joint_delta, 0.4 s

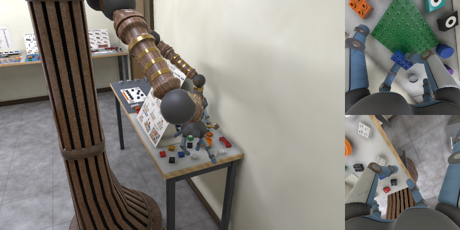R joints 81 57 -135 118 38 -75 -137, 396 -271 118, 0 0 -100, -96 -27 0, 41, tips 0 -31 179, 146 0 157, 0 30 179, -145 0 159. L joints 32 58 -116 74 61 -60 73, 633 134 45, 0 1 -100, -97 -25 0, 24, tips 0 22 178, 116 0 177, 0 -22 178, -121 0 175. Torso joints 614. Base. Camera -112 -1227 864, 34 82 -45, 92 -38 0

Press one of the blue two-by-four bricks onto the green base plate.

R500500500500500500500501t500499500i500500500m500500500r498500499 L500497500496499504497485t500471480i500500500m500542469r503500501
